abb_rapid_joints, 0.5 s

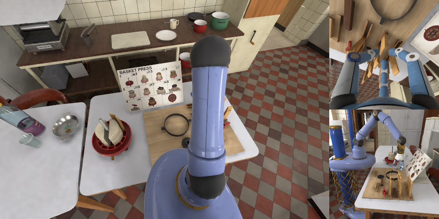R joints 6 36 -23 102 18 46 -38, 490 -191 182, 0 0 -100, 100 0 0, 26, tips 0 -21 147, 18 10 147, -18 10 146. Torso joints 578. Base. Head -13 54. Camera 11 135 832, 57 -13 -81, -22 -97 0
MoveAbsJ [6.5,35.7,-22.9,101.6,17.9,46.3,-38.2], vmax, fine, tool0;
g_MoveTo 26.0;
Set_thumb [0.0,-21.1,146.8];
Set_index [18.3,10.3,146.5];
Set_middle [-18.1,10.4,146.3];
Set_torso [577.6];
Set_base [0.0,0.0,0.0];
Set_head [-12.9,54.3];

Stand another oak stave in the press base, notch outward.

MoveAbsJ [6.9,39.3,-22.6,102.0,20.5,42.9,-39.4], vmax, fine, tool0;
Set_thumb [0.0,-21.0,146.0];
Set_index [18.4,10.3,146.5];
Set_middle [-18.2,10.5,146.3];
Set_base [0.0,-0.1,0.0];
